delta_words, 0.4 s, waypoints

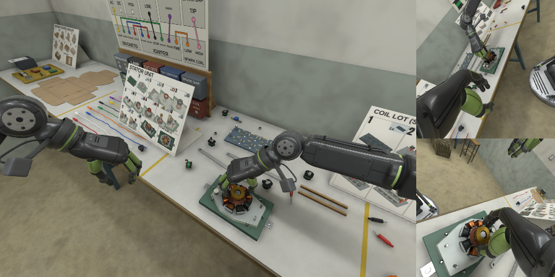R 92 505 324, 0 100 1, -100 0 7, 51, tips 15 14 124, 24 80 125, 6 80 125, -10 41 65, -22 39 59. L -215 376 276, -1 100 -1, -96 -1 -26, 33, tips 15 -23 124, 24 -70 125, 6 -71 125, -10 -40 66, -22 -39 59. Base. Head 6 41. Camera 1381, 0 66 75, 100 0 0

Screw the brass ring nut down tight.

R down 2 near 3 ccw 48t500500500i500500500m500500500r500499501l500500500 L right 0 close 1t500500500m500499500r500500499l500500499 B500500500 E501500
